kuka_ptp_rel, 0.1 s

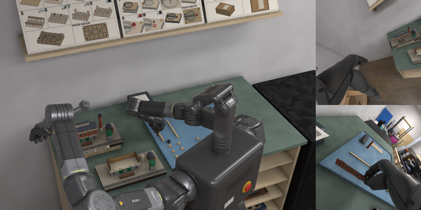R joints 70 11 -77 37 44 -111 136, 563 -270 64, -3 -7 -100, -40 -92 7, 0, tips 15 41 125, 23 55 125, 6 55 126, -10 40 63, -21 39 56. L joints 5 119 25 101 112 -76 23, 383 396 501, 0 0 -100, -100 0 0, 96, tips 15 12 123, 21 -106 124, 4 -106 125, -13 -107 122, -28 -104 102. Torso joints 395. Base. Camera -587 888 1454, 56 -57 -60, -71 -71 1

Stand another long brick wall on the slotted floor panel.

R: GRIP(0.2)
